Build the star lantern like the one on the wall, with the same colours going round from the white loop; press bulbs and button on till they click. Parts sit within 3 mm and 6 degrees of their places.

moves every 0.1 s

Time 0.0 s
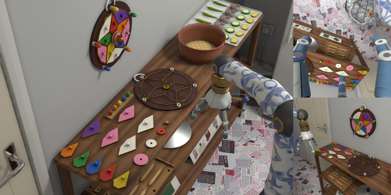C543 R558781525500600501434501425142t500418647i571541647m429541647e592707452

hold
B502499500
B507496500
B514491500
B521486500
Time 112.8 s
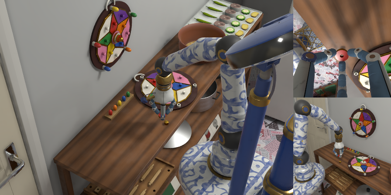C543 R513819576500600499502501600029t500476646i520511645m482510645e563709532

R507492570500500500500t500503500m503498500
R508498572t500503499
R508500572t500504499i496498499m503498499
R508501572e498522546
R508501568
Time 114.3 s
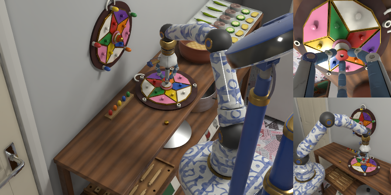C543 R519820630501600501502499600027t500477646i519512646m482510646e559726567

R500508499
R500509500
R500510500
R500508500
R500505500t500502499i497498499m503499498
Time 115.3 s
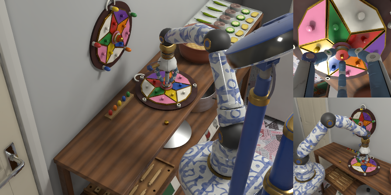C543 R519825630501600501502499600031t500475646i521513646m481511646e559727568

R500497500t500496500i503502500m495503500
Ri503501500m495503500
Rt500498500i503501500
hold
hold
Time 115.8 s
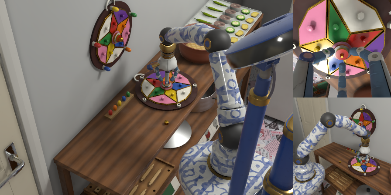C543 R519824630501600501502499600040t500472646i524514646m476514646e559727568

R500493499t500502500i498499500m501499500
R500487494t500504500i497498500m503498500
R500486477500498500500t500504500
R499489458500495500500t500500501i500499500m500499500
R498493444499491500500t500503499i496497499m504497499
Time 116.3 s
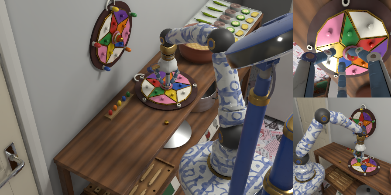C543 R519819618501600502497498600035t500475647i522513646m478513646e560721560

R497497436499487500500t500501500i499499500m501499500
R497500434499485500500t500503499i497499499m503499499
R498502434498485500500t500504499i496498499m504498499
R498504439498487500500t500501500i499500500m501500500
R498506449498490500500t500503499i496498499m504498499
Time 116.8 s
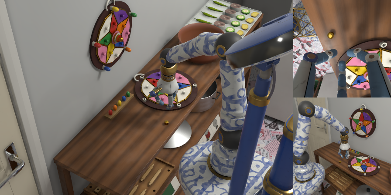C543 R517820584500600501473499596026t500479646i518511645m482511645e564710539

R498506463498494500500t500498501i502501501m498501501
R499504477499497500500
R500502489
hold
hold
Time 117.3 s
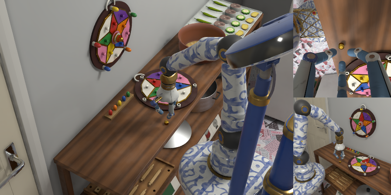C543 R517822576500600500469500595030t500477647i520511646m480512646e564709533

hold
R499512498
R499522497
R500524498
R501520499
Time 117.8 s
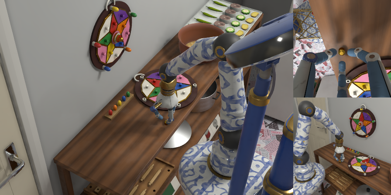C543 R517830575500600500469500595030t500477647i520511646m480512646e562710538

R500514499e498504513
R500509500t500503500i499499500m501499500
R500505500t500505500i497498500m503498500
R500503500
Rt500505500i497498500m503498500
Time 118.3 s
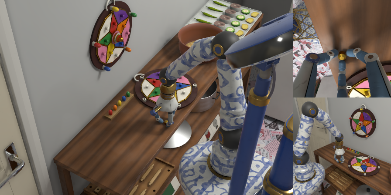C543 R517834575500600500469500595023t500482647i517510646m482510646e561712542

Rt500505500i497498500m504498500
Rt500505500i497498500
Rt500505500i496498500m504498500
Rt500505500m504498500
Rt500502499i497499499m503498499
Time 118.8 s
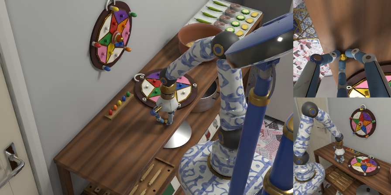C543 R517834575500600500469500595015t500487647i515509647m485509647e561712542

R500499500t500506496i492495495m508495495
R500494500t500509494i487492492m513492492
R500486501t500510494
R500474506
R500466515
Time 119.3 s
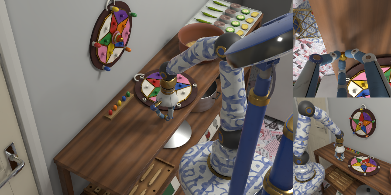C543 R517826577500600500469500595013t500488646i514508646m486508646e563710538

R501469533t500509496
R502478550m512494493
R502488560
R502496563
R502500563500499500500
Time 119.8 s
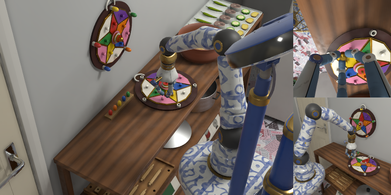C543 R518817605500600499469501595013t500488646i514507646m487508645e563714549

R503501562
R503501555
R501501546
R501501533
R501500520
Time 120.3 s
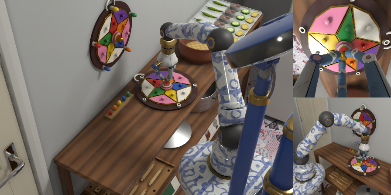C543 R519818629500600499468501595013t500488646i514507646m487508645e561725566

R500500509
hold
hold
hold
R501505498501500501500
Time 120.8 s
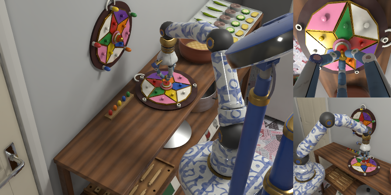C543 R519818631500600500468501595013t500488646i514507646m487508645e561726568

R502510497
R502509498
R501506499
R500505500i487494493m512494494
R500504500e503502503
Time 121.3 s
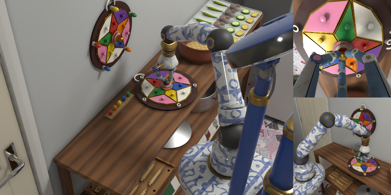C543 R520822630500600500468500595013t500488646i514508646m487508645e561726568

hold
hold
hold
R500503500t500516491i478488486m521489487
R500505500t500525483i468482474m531483475
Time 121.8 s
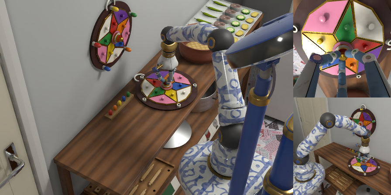C543 R520823630500600500468500595012t500488646i514508646m487508645e562727569

R500507500t500527481i465481470m534481472
R501510500
R501512500m533482473
R500514501t500525484m533483473
Rt500525483i466482473m533482473
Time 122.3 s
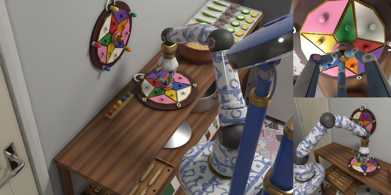C543 R520824629499600501468499595010t500490644i514506644m487506644e562727569

R500513501
R500507501
R500501501
R500498501
R500495501
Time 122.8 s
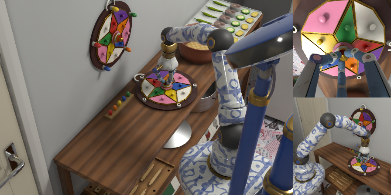C543 R520824630499600500468500595010t500490644i514506645m487506645e562727569

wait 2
Ri465482471m533483472
hold
Rt500520487i472486480m527486480
R500498500t500507497i490495495m510495495
R500500500t500499500i501500500m499500500
Rt500499500
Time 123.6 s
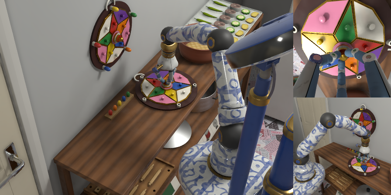C543 R520823630499600500468499595014t500488645i516507646m485507646e562727569

R500499499t500501499i499499499m501500499
R500490499t500501499i499500500m501500499
R496482498t500498499i502502500m499501499
R477482492502496502500t500497499m498502499
R455488485503492503500t500493501m497502501
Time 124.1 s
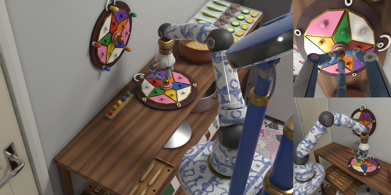C543 R513817628498600502464497593018t500486644i517508646m484508645e561725566

R440494479505487505500t500494502i501502501m498503502
R435499478507483507500t500495502m498502502
R438502479507483508500t500497501
R445505481506485508500i500501500e486506501
R460505486504490506500m500501500e490506503
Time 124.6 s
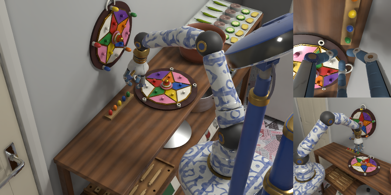C543 R481818617484598510442482579025t500480646i518510647m482510647e551726564

R475503492502494503500t500499500
R488502496
hold
hold
hold
hold
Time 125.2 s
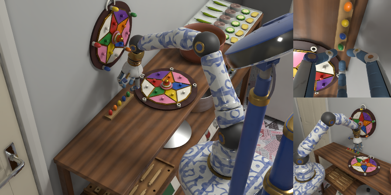C543 R476818616483598511439481577026t500479646i518510646m482511647e549727565

hold
R500511500
R499522500
R497524501
R497520501
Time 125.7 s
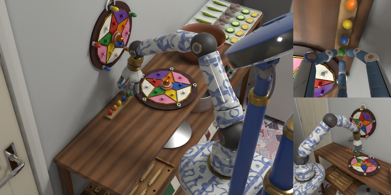C543 R475826616483598511439481577026t500479646i518510646m482511647e547730567

R498514501
R499510501t500502500i498499500m502498500
R499505501t500504500i496498500m504497500
R499503501m504497500
Rt500504500i496498500m505497500
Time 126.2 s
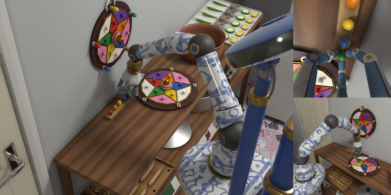C543 R475830616483598511439481577018t500482646i515509646m485508647e545732569

Rt500504500i496498500m505497500
Rt500504501i496498500m505497500
Rt500500499i499499499m502499499
Rt500504498i494496497m507496496
Rt500508495i489493493m512493492
